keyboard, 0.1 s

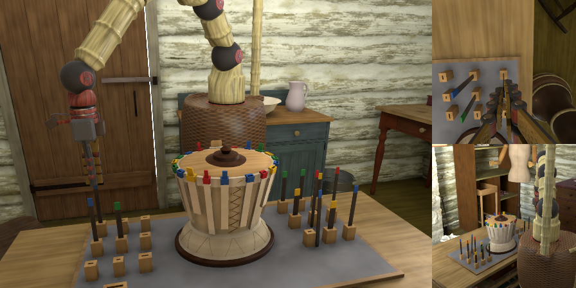R -343 353 755, 1 100 1, -22 0 97, 2. Base. Camera 551, 0 32 95, 100 0 0

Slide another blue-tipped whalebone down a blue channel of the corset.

> r12 x1
